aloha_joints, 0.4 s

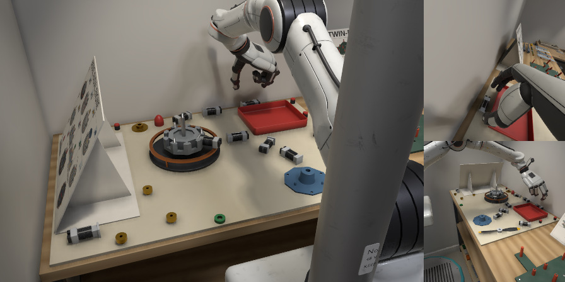R joints 2 55 55 -63 65 98, 893 -148 119, 37 1 -93, 4 -100 0, 78, tips 21 17 177, 34 116 178, 9 116 178, -14 57 93, -31 56 85. Torso joints 538. Base. Camera -245 325 628, 82 -24 -52, -29 -96 -2
[0.026, 0.958, 0.966, -1.097, 1.126, 1.707, 0.57, 0.021, 0.017, 0.177, 0.034, 0.116, 0.178, 0.009, 0.116, 0.178, -0.014, 0.057, 0.093, -0.031, 0.056, 0.085, 0.538, 0.000, 0.000, 0.000]

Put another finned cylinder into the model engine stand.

[0.026, 0.952, 0.963, -1.095, 1.133, 1.697, 0.57, 0.021, 0.017, 0.177, 0.033, 0.116, 0.178, 0.009, 0.116, 0.178, -0.014, 0.057, 0.093, -0.030, 0.056, 0.085, 0.508, 0.000, 0.000, 0.000]
